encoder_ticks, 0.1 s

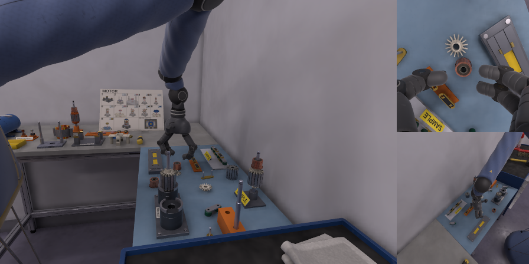R joints 117 9 -118 104 -61 20 56, 702 87 57, 0 0 -100, -61 79 0, 47, tips 0 -36 159, 15 34 160, -15 33 160. Torso joints 595. Base. Camera 373 -699 417, 46 84 -28, 88 -47 4
3381,2152,705,3228,1351,2280,2683,47,0,-36,159,15,34,160,-15,33,160,595,0,0,2048

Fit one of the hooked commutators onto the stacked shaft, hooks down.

3381,2151,704,3226,1352,2282,2676,47,0,-36,159,15,34,160,-15,33,160,595,0,0,2048
